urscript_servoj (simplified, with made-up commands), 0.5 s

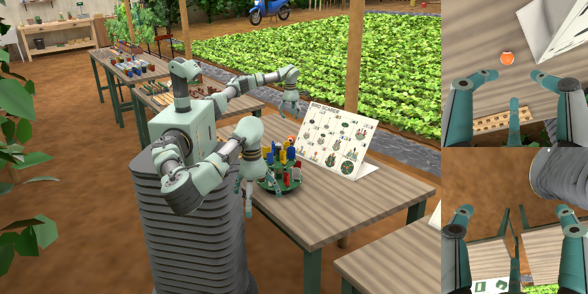R joints 101 62 -76 126 -121 134 107, 368 -289 278, 1 0 -100, -1 100 0, 142, tips 0 -82 147, 71 41 147, -71 41 147. L joints 110 87 -103 67 -132 120 -97, 342 701 189, 0 -1 -100, 81 -59 0, 63, tips 0 40 147, 34 -20 146, -34 -20 146. Torso joints 320. Base. Camera 630 -1276 942, -31 85 -42, 95 30 -9
right: servoj([1.7709, 1.0741, -1.3325, 2.1934, -2.1164, 2.3324, 1.8727])
right: rq_move(0)
right: set_thumb([0.000, -0.082, 0.147])
right: set_index([0.071, 0.041, 0.147])
right: set_middle([-0.071, 0.041, 0.147])
left: servoj([1.9211, 1.5116, -1.7995, 1.1661, -2.3008, 2.0868, -1.6856])
left: rq_move(141)
left: set_thumb([0.000, 0.040, 0.147])
left: set_index([0.034, -0.020, 0.146])
left: set_middle([-0.034, -0.020, 0.146])
set_torso([0.320])
set_base([0.000, 0.000, 0.0000])

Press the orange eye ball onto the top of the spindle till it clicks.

right: servoj([1.7627, 1.0750, -1.3246, 2.1947, -2.1219, 2.3370, 1.8700])
left: servoj([1.7382, 1.4650, -1.9929, 1.0224, -1.9027, 1.6207, -1.5232])
set_base([0.000, 0.000, 0.0002])
